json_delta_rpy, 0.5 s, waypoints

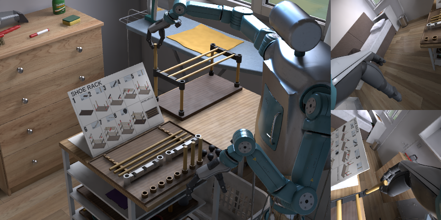R 457 -656 322, 3 -2 -100, 96 -27 3, 7, tips 15 35 124, 24 59 126, 7 56 125. L 444 311 234, 0 0 -100, -100 0 0, 96, tips 15 12 123, 21 -106 124, 4 -106 125. Base. Camera 811 1601 1362, -15 -84 -52, -98 17 0

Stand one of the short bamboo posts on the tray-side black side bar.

{"right": {"position": {"x": -1.1, "y": -0.4, "z": -13.3}, "grip": 0.00, "thumb": {"thumb_x": 1.4, "thumb_y": 9.9, "thumb_z": -3.2}, "index": {"index_x": -1.5, "index_y": -7.3, "index_z": -2.4}, "middle": {"middle_x": 0.1, "middle_y": -1.9, "middle_z": -1.0}}, "left": {"position": {"x": -0.2, "y": 0.1, "z": -0.2}}, "base": {"forward": 0.1, "left": 0.1, "turn_left": 0.0}}
